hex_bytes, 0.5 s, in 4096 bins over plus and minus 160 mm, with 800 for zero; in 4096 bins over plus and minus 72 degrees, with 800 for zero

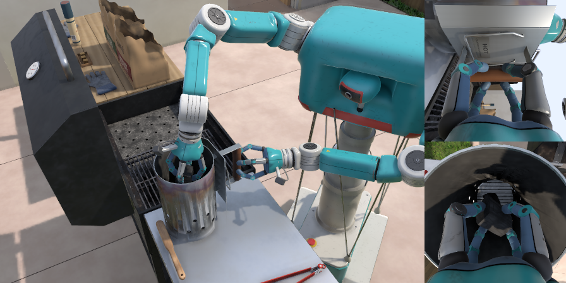R -114 808 760, -18 98 -11, 24 15 96, 46, tips 0 -31 123, 24 0 123, 0 28 123, -26 0 123. L 43 858 846, -100 0 -8, 6 -71 -71, 33, tips 0 25 122, 25 0 123, 0 -22 122, -22 0 122. Camera 1016, -3 67 74, 100 5 0

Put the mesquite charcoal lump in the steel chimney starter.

794874B05800800800C0D800800800800800800800800800800800800800800800800800800DBE800800800800800800800800800800800800
